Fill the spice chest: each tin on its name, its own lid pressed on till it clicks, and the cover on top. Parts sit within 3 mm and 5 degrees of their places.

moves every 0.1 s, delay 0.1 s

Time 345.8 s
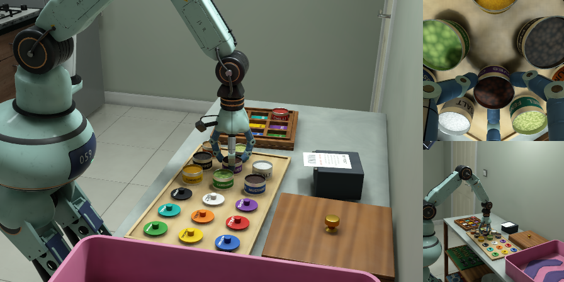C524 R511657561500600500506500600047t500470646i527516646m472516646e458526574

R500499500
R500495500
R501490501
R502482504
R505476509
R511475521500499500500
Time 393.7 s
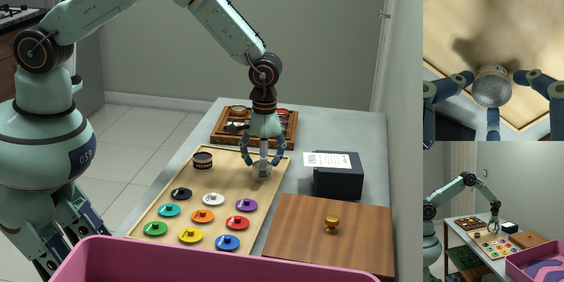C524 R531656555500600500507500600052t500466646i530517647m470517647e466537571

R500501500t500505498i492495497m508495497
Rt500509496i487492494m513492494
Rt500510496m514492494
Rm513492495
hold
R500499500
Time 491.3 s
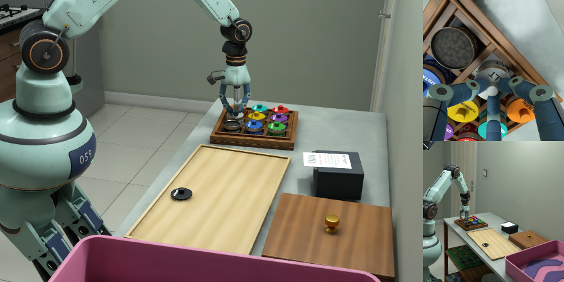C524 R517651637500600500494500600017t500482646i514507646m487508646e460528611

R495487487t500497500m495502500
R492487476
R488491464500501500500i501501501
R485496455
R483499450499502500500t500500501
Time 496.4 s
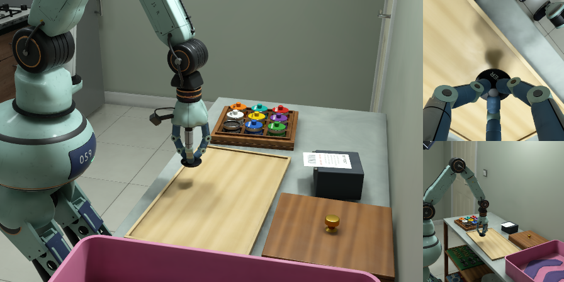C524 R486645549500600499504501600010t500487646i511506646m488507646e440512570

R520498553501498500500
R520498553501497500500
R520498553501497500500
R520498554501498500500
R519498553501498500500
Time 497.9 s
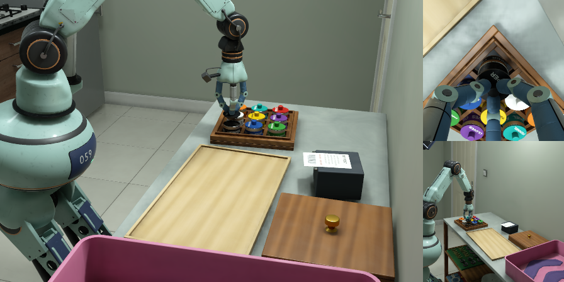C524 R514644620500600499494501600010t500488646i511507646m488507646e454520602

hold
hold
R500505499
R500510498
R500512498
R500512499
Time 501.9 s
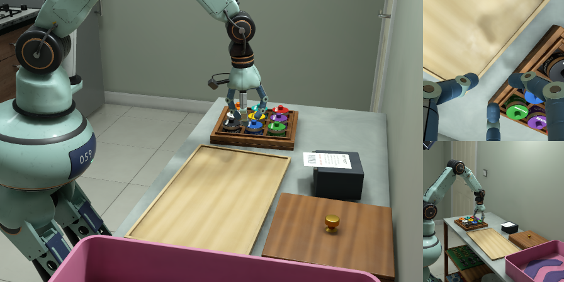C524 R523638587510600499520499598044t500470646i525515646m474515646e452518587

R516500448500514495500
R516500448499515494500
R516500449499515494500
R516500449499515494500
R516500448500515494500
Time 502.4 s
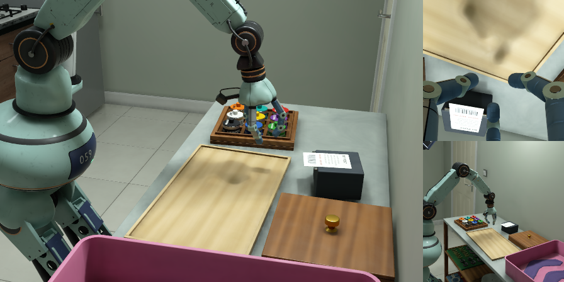C524 R532638558519598495546496589044t500470646i525515646m474515646e454522576

R516500448500515494500
R516499448499515494500
R516500448499515494500
R516500449500514494500
R516500448500515494500
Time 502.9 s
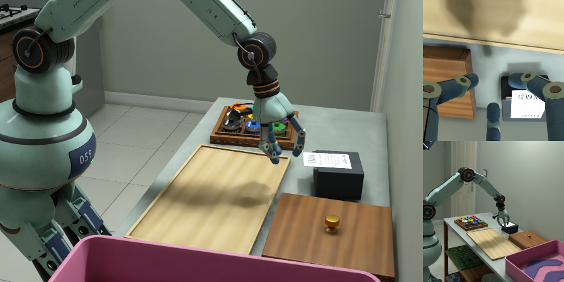C524 R541638530526596489568490573044t500470646i525515646m474515646e458529565

R516500448499515494500
R516500449499514494500
R516500449499513495500
R516501451499511495500
R514503457500506497500
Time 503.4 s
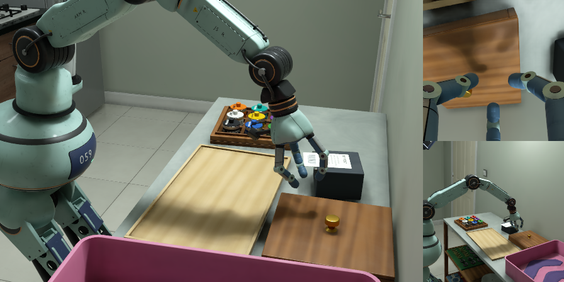C524 R549638502531593481583483552044t500470646i525515646m474515646e462542553

R512504464
R510506474499500499500
R508507484
R504505493
hold
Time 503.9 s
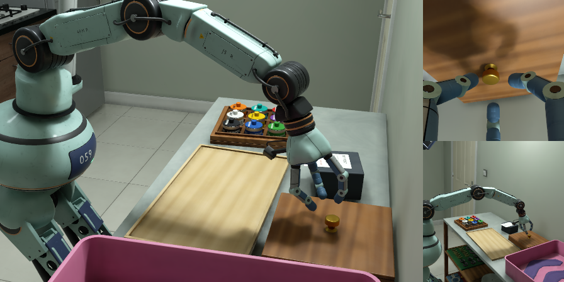C524 R556640484533592479586480548044t500470646i525515646m474515646e465559544

hold
hold
R504507497
R507514495
R508518494
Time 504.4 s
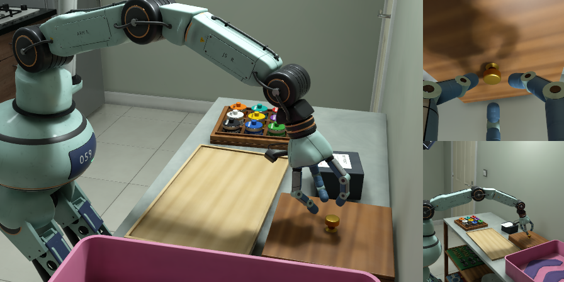C524 R556642483533592479585480548044t500470646i525515646m474515646e466561543

R507517495
R505515497
R504511498t500505500i496497500m505498500
R503507498t500511500i491494500m510494500
R502504499t500511500i491494500m510494500
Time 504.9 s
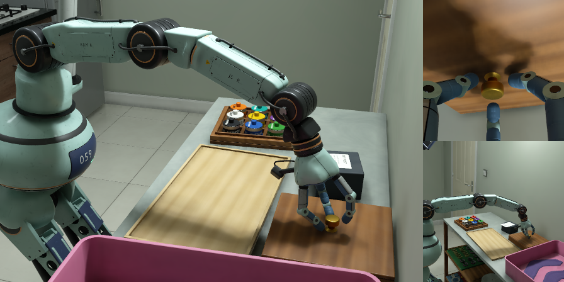C524 R559650481533592479586480548042t500471646i525515646m475514646e468574542

Rt500511500i490494500m510494500
Rt500501499i498499499m502499499
Rt500510494i488493492m513493492
Rt500519488i477487483m524486482
R500499500t500523486i473486480m527484479
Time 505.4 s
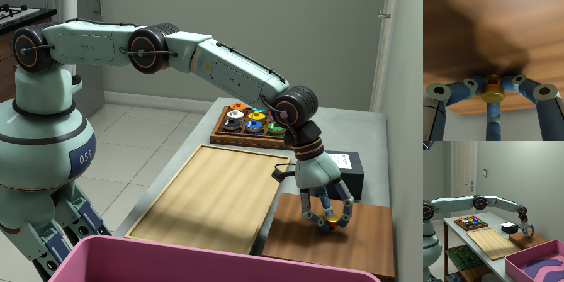C524 R560652481533592479586480548023t500480646i517509646m483510646e468576541

Rt500521488i475488482m525484481
Rt500520489i475489483m523484482
hold
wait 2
R499496500
R499495500m523483482
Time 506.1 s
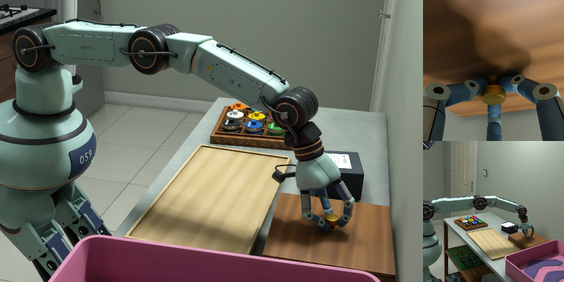C524 R560652481533592479585480548018t500482644i515507644m486510644e468576541

hold
hold
R499497501
R498493501i475490483m522482482
R498489501
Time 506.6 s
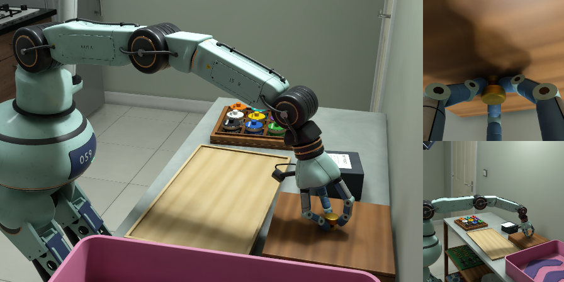C524 R560651481533592479586480548018t500482644i515507644m486509644e468575541

R497483502
R496476503
R495467503
R494463504
R493459508
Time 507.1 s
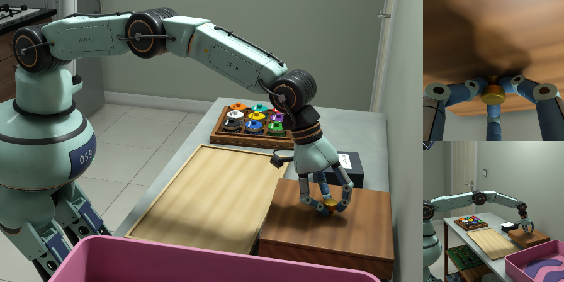C524 R558641482533592479585480548018t500482644i515507644m485509644e467565543

R491457514
R491464526
R491476537i475491483m522481482
R491487545
R491494547
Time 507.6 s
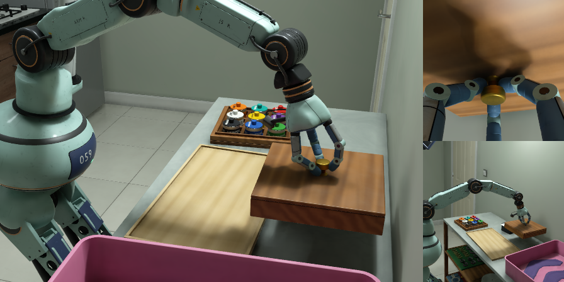C524 R554624492533592478585480548018t500482644i515507644m485509644e462544550

R492498547
R492498547
R492498548
R492498548
R492498547501499501500
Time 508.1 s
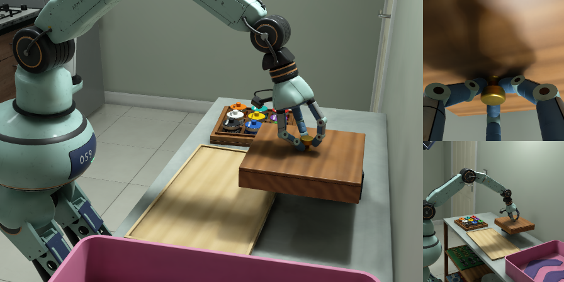C524 R550623518533592478585480548018t500482644i514508644m485509644e457529564

R492497547
R492498547
R492498547500499500500
R492498547500498500500
R492498548
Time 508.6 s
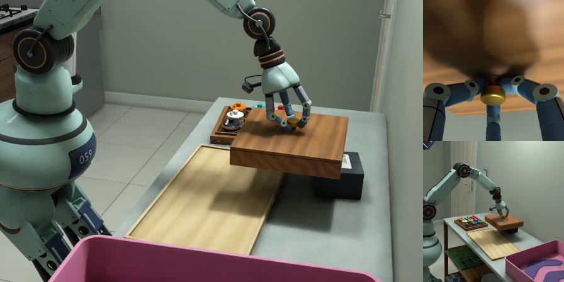C524 R547623543533592479585481549018t500482644i514508644m485509644e453521575

R492498548501499500500
R492498548
R492498547501499501500
R492498547
R492498547500499500500
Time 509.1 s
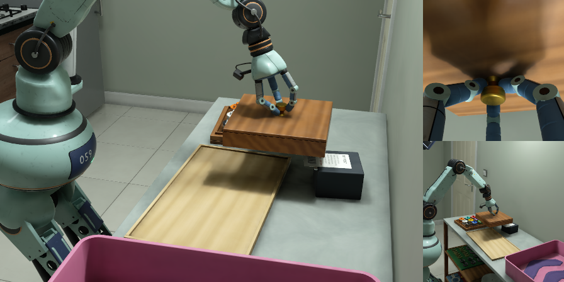C524 R543623569534592480584480551018t500482644i514508644m485509644e450516585

R492498548i475491484m522480482
R491498548501499500500
R492498547501498500500
R492499547
R492499547
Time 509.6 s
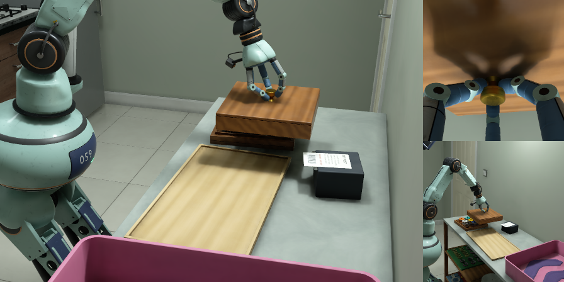C524 R539623595534592480583480552018t500482644i513508644m484508645e448514595

R492498547500499501500
R492498547
R491498547501499500500
R492500545
R493508539
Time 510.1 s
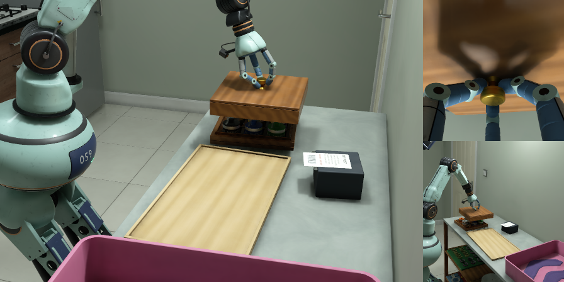C524 R535623620534592481582481554018t500482644i513508644m484508645e447515605

R495517530m524481481
R497521518
R498521507i477490485
R499517502
R499511500
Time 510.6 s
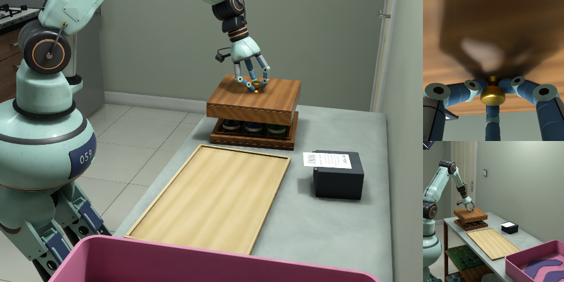C524 R533632634534592481582480554018t500482644i513508644m484508645e451520613

R499504500
hold
hold
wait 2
R500499500
R500500499
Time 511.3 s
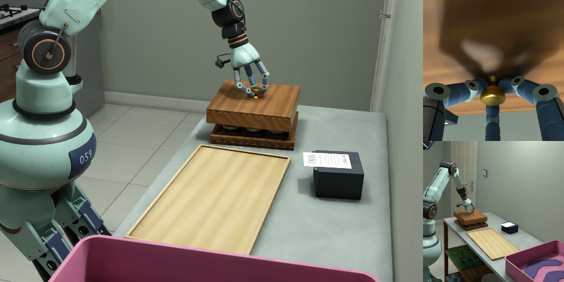C524 R533636634534592481582480554018t500482644i513508644m484508645e453522613

hold
hold
hold
R499502499500498498500
R498505498500497497500
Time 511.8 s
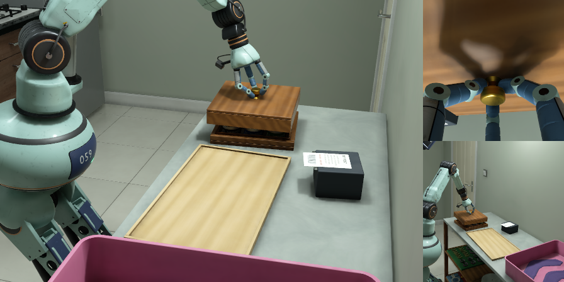C524 R533636634535592481582480554018t500482644i513508644m484508645e453522613

R497506497501497497500t499519489i478490485m525482480
R497505498501497497500
R497506499500498498500
R498506500500499499500
R500505500
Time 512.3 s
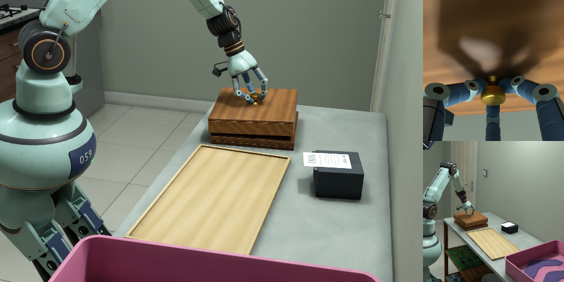C524 R532641633540590484578476558018t500482644i514508644m484508644e453522613

R501503500
R503501502
R504499504
R504500504499500501500
R503501504499500502500
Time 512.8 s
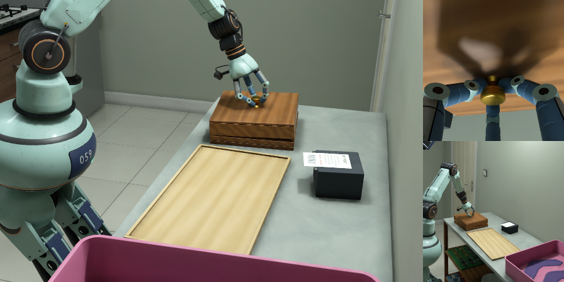C524 R534643633540590483578476558018t500482644i514507644m484508644e455524614

R502502504499500503500
R502502503499500503500
R501503502499500502500
R499503502
R499502502
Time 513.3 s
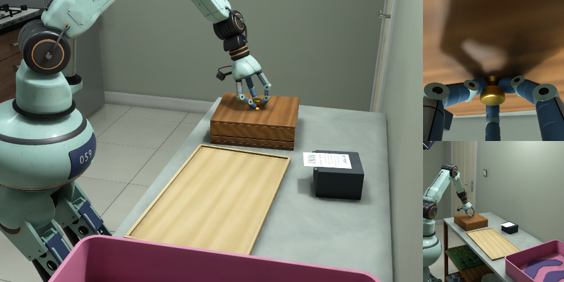C524 R535645634536591480579482558018t500482644i514507644m484508644e457527616

R499502502500500501500
Rt499519490i479491486
hold
R500502502t499515493i484493490m520486486
R500501501500500500500t500505498i494497497m507495496
R499499500t500499500i501501500m499500500
Rt500497500i503502500m498501500
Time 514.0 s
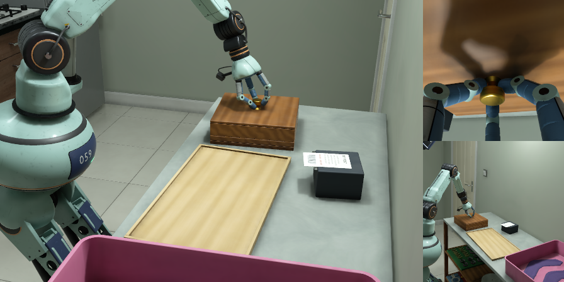C524 R535645634535591481579482559019t500482644i514508644m484508644e457527615

R500499500t500495500i504502500m496502500
Rt500490501i509506501m493505501
R499499500t500489502i510507502m493505501
R498497500t500489503i507505502
R497494501t500491502m497502501
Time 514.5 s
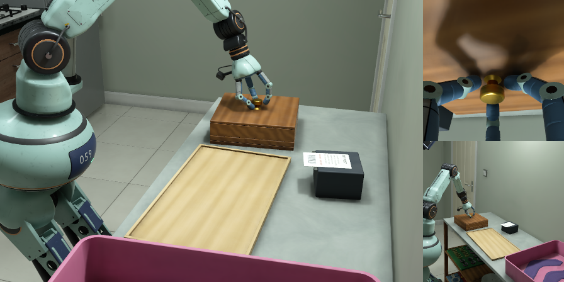C524 R535644634535591481579482559037t500472645i522513645m477512645e457527615

R494487503t500495501m499501501
R491480504t500502499i497498499m503499499
R488473504i499499500m501500500
R484468503t500499500i504502500m496503500
R480465500t500495501i508505501m492505501
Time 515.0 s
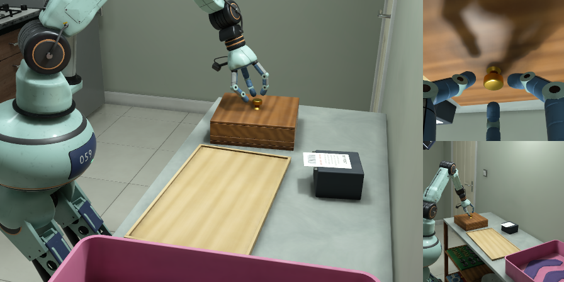C524 R531636635535591481579482559043t500467646i524514646m476514646e452521614

R478465497m492505501
R479470495i505503500
R481477495t500499500
R486484495
R490489497
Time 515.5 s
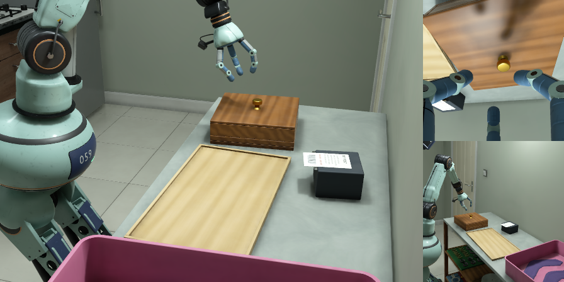C524 R520619634536591481579482559059t500462647i532519647m467519647e439510609

R495494498
hold
hold
R500500500
hold
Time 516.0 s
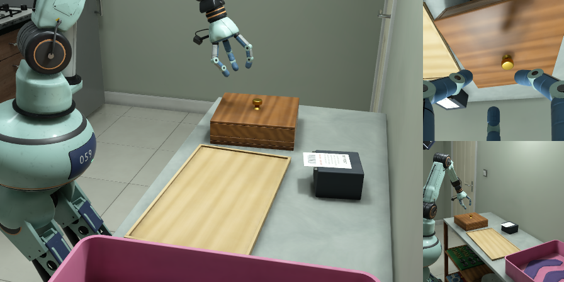C524 R517616633535592481579482559060t500462647i533519646m467519647e436507607

hold
hold
hold
hold
hold
